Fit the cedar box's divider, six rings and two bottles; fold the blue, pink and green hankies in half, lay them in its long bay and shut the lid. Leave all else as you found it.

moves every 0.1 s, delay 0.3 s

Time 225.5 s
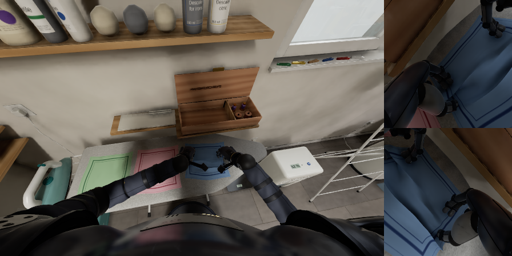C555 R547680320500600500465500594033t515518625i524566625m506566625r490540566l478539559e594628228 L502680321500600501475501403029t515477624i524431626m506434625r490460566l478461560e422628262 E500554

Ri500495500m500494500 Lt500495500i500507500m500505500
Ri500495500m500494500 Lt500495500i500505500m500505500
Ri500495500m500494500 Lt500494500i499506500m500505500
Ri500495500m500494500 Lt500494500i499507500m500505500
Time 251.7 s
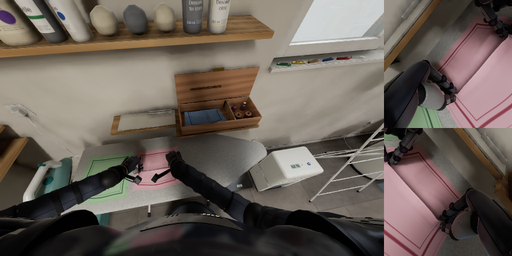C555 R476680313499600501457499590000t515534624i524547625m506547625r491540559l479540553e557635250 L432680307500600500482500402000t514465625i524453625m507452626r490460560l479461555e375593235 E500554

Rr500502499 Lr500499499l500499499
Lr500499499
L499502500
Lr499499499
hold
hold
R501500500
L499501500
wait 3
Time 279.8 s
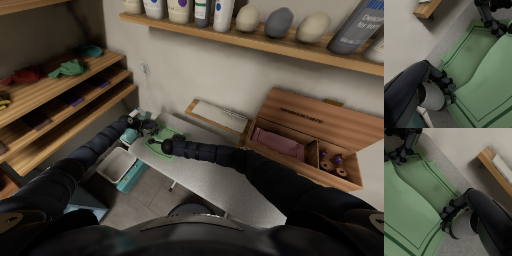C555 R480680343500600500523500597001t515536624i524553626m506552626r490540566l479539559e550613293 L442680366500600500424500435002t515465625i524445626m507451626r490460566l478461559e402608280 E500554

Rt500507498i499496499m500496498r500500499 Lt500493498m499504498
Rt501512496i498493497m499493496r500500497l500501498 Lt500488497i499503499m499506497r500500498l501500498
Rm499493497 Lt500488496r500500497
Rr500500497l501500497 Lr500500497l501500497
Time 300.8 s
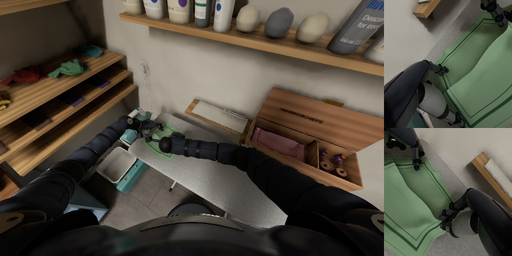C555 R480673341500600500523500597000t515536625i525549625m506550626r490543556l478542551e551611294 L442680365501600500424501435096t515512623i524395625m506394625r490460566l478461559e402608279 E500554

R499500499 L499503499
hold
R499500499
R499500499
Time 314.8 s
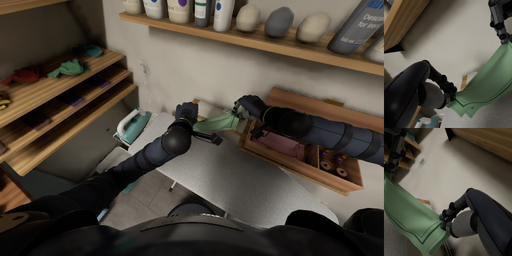C555 R550604342479588542460453579000t514536625i524548625m506550626r490543556l478542551e638564259 L505604335508588546486547413000t515463625i525453625m507451624r490457556l478458551e435623279 E500554

hold
hold
hold
hold
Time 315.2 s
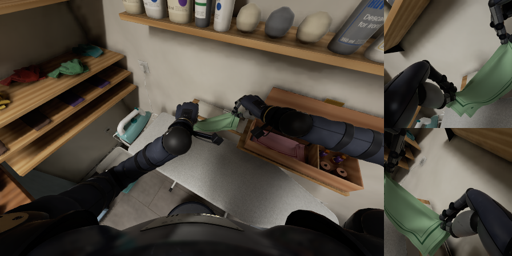C555 R550604342479589541460453579000t514536625i524548625m506550626r490543556l478542551e638564259 L506604335508588546486547413000t515463625i525452625m507451624r490457556l478458551e436623279 E500554

hold
hold
B500500497
B500500489
B500500476
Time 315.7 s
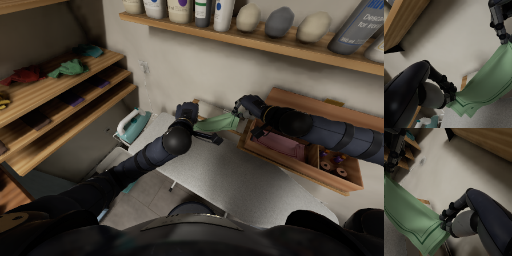C555 R550604342479589542460453579000t514536625i524548625m506550626r490543556l478542551e638564259 L506604335508588546486547413000t515463625i525452625m507451624r490457556l478458551e436623279 E500554

R502500499 L502500499 B500500463
B500500452
B500500443
B500500435
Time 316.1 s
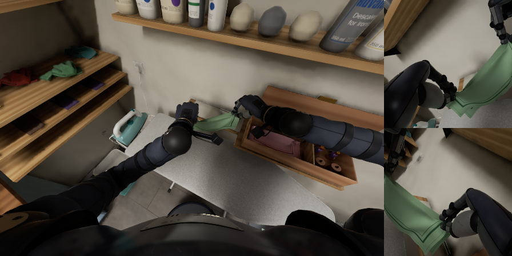C555 R550604342479589541460454579000t514536625i524548625m506550626r490543556l478542551e638564261 L506604335508588546486547413000t515463625i525453625m507451624r490457556l478458551e435623278 E500554

R500499499 B500500429
R500499499501500500500 L500499500 B500500425
B500500424
B500500425
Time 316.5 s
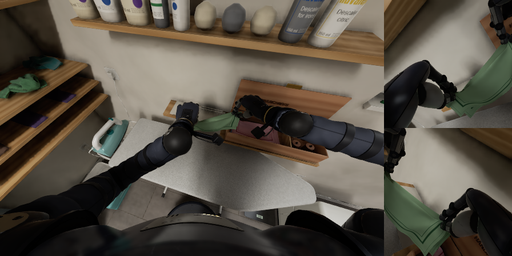C555 R551604342479589541460454579000t514536625i524548625m506550626r490543556l478542551e637564262 L506604335508588546486547413000t515463625i525453625m507451624r490457556l478458551e434623277 E500554

B500500427
B500500432
B500500439
B500500448
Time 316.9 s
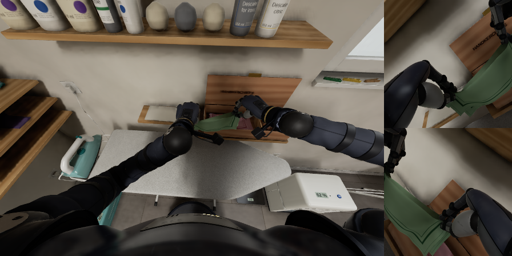C555 R551604342479588542460453579000t514536625i524548625m506549626r490543556l478542551e638564258 L506604335508588546486547413000t515463625i524453625m507451624r490457556l478458551e436623279 E500554

B500500458
B500500470
R498500501 L498500500 B500500482
hold
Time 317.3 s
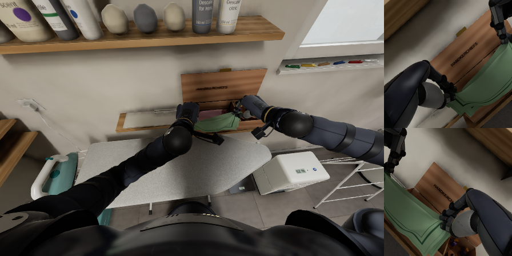C555 R551604342479588542460453579000t514535625i524549625m506549626r490543556l478542551e638564259 L506604335508588546486547413000t515463625i524453625m507451624r490457556l478458551e436623279 E500554

R498500501
hold
hold
hold
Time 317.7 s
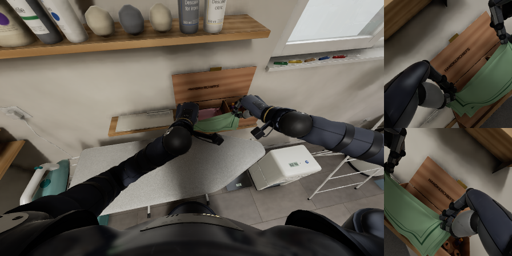C555 R550604342479588542460453579000t514535625i524549625m506549626r490543556l478542551e638564259 L506604335508588546486547413000t515463625i524453625m507451624r490457556l478458551e436623279 E500554

hold
hold
hold
R499500502 L499500502
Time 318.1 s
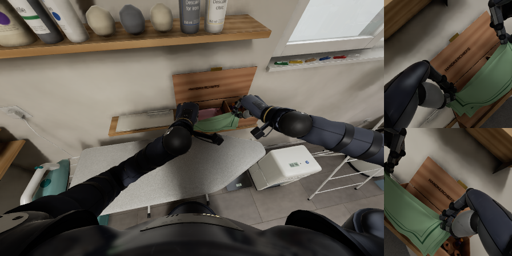C555 R550604342479588542460453579000t514535625i524549625m506549626r490543556l478542551e638565259 L506604335508588546486547413000t515463625i524453625m507451624r490457556l478458551e436623279 E500554

R499500505 L499500504
R499500508 L499500507
R498499511 L498499509
R497499513 L498499512500499500500
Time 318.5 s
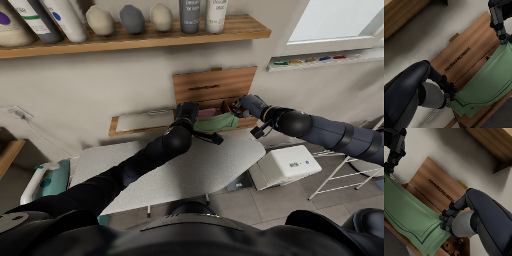C555 R550604343479588542460453579000t514535625i524549625m506549626r490543556l478542551e638565260 L506604336508588546486547413000t515463625i524453625m507451624r490457556l478458551e436623279 E500554

R497500515500499500500 L497499514
R496500518 L497499515
R496499520 L497500517
R496499522 L497500519
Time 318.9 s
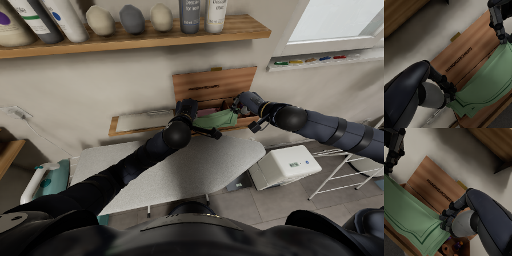C555 R549604348479588542460453579000t514535625i524549625m506549626r490543556l478542551e637566263 L505604340507588546486547413000t515463625i524453625m507451624r490457556l478458551e435622280 E500554

R496500523 L496500520500499500500
R496500523500499500500 L496499520
R496499523 L497499520e497493508
R496499523 L497499520e497493509
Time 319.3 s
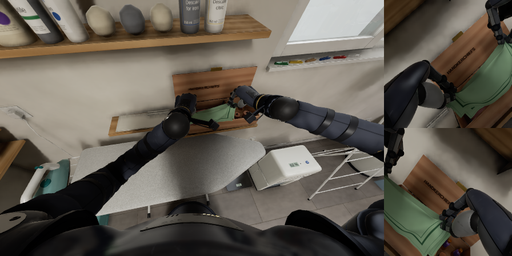C555 R548604358479588542460453578000t514535625i524549625m506549626r490543556l478542551e633568271 L503604349507588546487547413000t515463625i524453625m507451624r490457556l478458551e435620283 E500554

R496499523 L496500519500499500500e499494507
R496501522 L496501518e500496506
R497502520500499500500 L497502517e500496505
R497508516499499499500 L498508514499500500500e499498502
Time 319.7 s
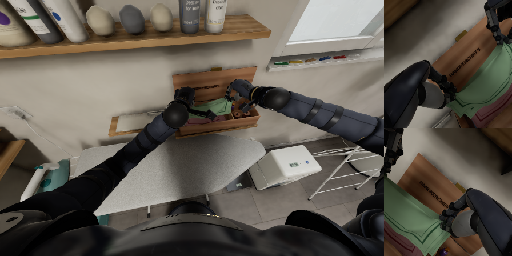C555 R546604368478588541459453578000t514535625i524549625m506549626r490543556l478542551e629568278 L502604357506589546488546412000t515463625i524453625m507451624r490457556l478458551e434617287 E500554

R498512513498500499500 L498513510498499501500
R499517508497500499500 L499517505497500501500
R499519503497500498500 L500519501496500500500
R500519500497500498500e496501505 L501519498496500500500
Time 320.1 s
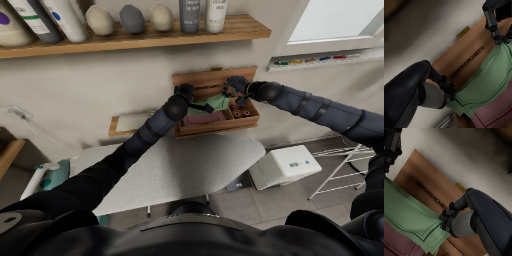C555 R545606375478589540457455578000t514535625i524549625m506549626r490543556l478542551e626568283 L501606363506589545488545412000t515463625i524453625m507451624r490457556l478458551e434616288 E500554

R500517498497500498500 L501517496496500500500
R500513496497500498500 L501514494497500501500
R500512494497500498500 L501511492497500501500
R501509493497500499500 L502509491497500500500
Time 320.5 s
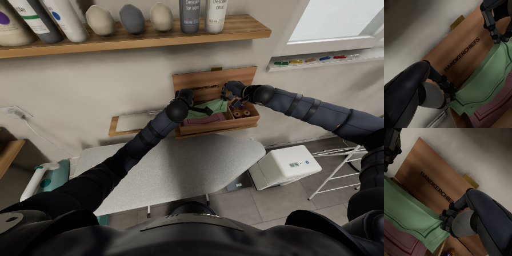C555 R545614376481591536456459580000t514536625i524549625m506549626r490543556l478542551e623569286 L501614363505592540488540409000t515463625i525453625m507451624r490457556l478458551e434618286 E500554

R502507492498500499500 L502507491497500500500
R502505493498500499500 L502505491
R501504493498500499500 L502504492498500500500
R500503494 L501504493
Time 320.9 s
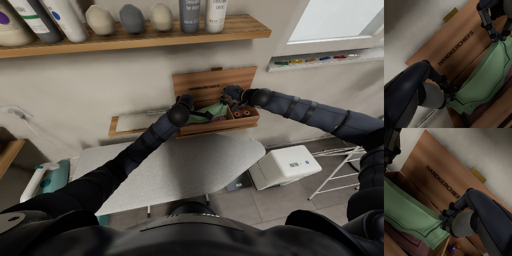C555 R545619373483593531455464582000t514536625i524549625m506550626r490543556l478542551e624570285 L502619359505594535488535407000t515463625i525453625m507451624r490457556l478458551e434620283 E500554

R500503495499500499500 L501503494499500500500
R501502496 L501502495
R501502497 L501501497499500500500
hold
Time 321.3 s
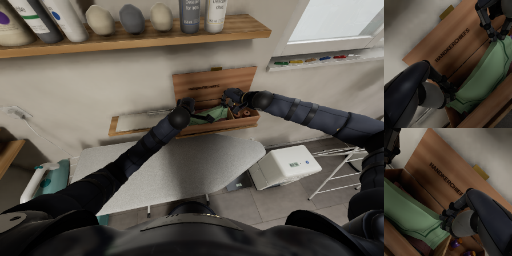C555 R545621371484594529455467583000t514536625i524549625m506550626r490543556l478542551e624570284 L503621356504594533488533407000t515463625i525453625m507451624r490457556l478458551e435621282 E500554

hold
hold
hold
hold
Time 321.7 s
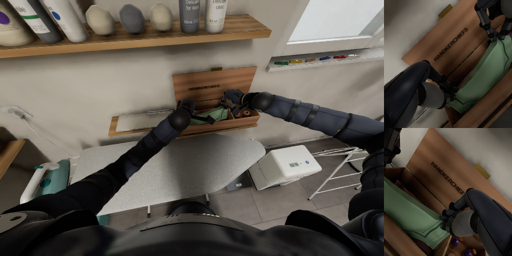C555 R546621370484594529455467583000t514536625i524549625m506550626r490543556l478542551e624570284 L503621356504595532488533406000t515463625i525453625m507451624r490457556l478458551e435621282 E500554

hold
hold
hold
R500501501 L499501501
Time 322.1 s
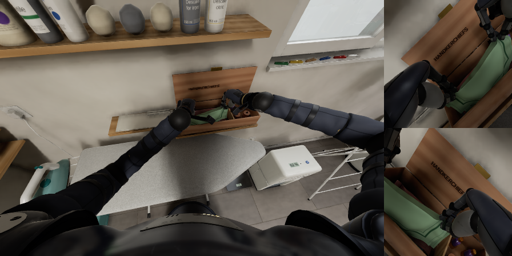C555 R546621370484594529455467583000t514536625i524549625m506550626r490543556l478542551e624570284 L503621356504595532488533406000t515463625i525453625m507451624r490457556l478458551e435621282 E500554

R499502502 L499503502
R499503502 L498504504501500500500
R499504503 L498505506
R499505504501500500500 L498507507501500500500
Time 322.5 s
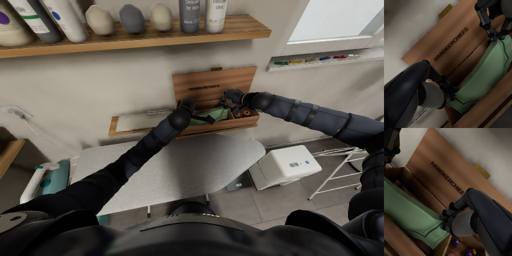C555 R546622370484594529455467583000t514536625i524549625m506550626r490543556l478542551e624570284 L503622356504595532488533406000t515463625i525453625m507451624r490457556l478458551e435621282 E500554

R499507504501500501500 L498509507e495498500
R500508503501500501500 L499510504501500500500
R500509501 L500511501
R500509500501500501500 L500512499501500500500
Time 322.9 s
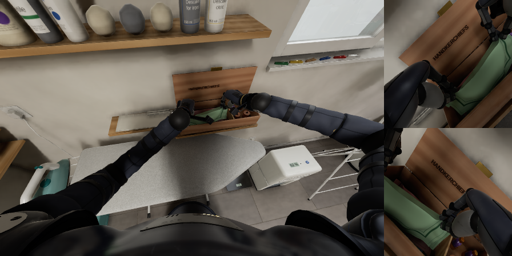C555 R545624372484594530455466583000t514536625i524549625m506550626r490543556l478542551e623571285 L502624359504594533488534407000t515463625i525453625m507451624r490457556l478458551e434621281 E500554

R500509501502500501500 L500511499502500500500
R499510503 L499511502
R498509506 L499510506501500500500
R498510508501500501500 L498510508501500499500
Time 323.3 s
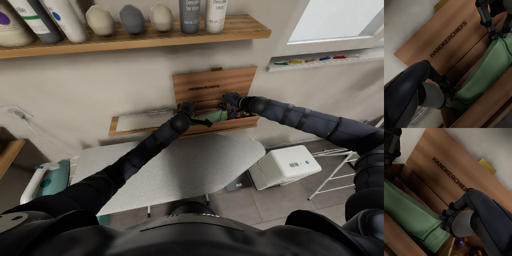C555 R545629373483593531455464582000t514536625i524549625m506550626r490543556l478542551e622575285 L502630359504594535488535407000t515463625i525453625m507451624r490457556l478458551e432622279 E500554

R498510509 L498509509501500499500
R499509509 L498508509501500500500
R499509508501500500500 L498507508502500500500
R499510508502500501500 L498508508
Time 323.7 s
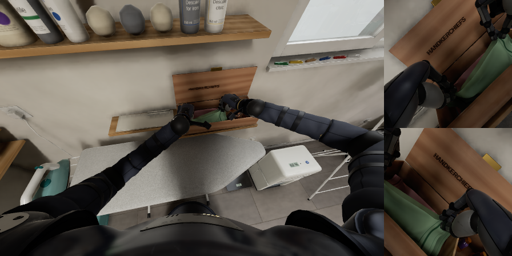C555 R545633376482593533456463582000t514536625i524549625m506549626r490543556l478542551e620578286 L502635362505593536488537408000t515463625i524453625m507451624r490457556l478458551e432623278 E500554

R498509508502501501500 L498508508502500500500
R498508509502501501500 L498507509
R498509509 L498508509502500500500
R498509509501500500500 L498507509502500499500
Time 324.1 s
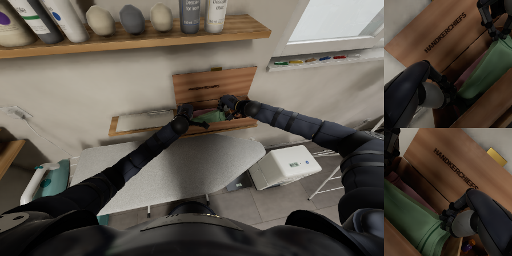C555 R544637380481592534456461581000t514536625i524549625m506549626r490543556l478542551e617582288 L501638366505592539488539409000t515463625i524453625m507451624r490457556l478458551e432623278 E500554

R499508508501500500500 L498507508
R499507508502500501500 L498506508501500500500
R499506507 L499506507
R499505506 L499505506501500500500
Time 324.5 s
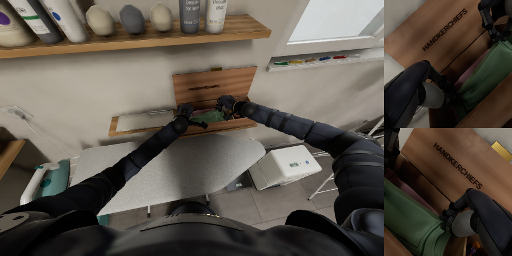C555 R543640383481591536457460581000t514536625i524549625m506549626r490543556l478542551e615584289 L500641370505591540488541409000t515463625i524453625m507451624r490457556l478458551e432623278 E500554

R499505505 L499504505
R499504503 L499503504
R500502502 L499502503
R500501501
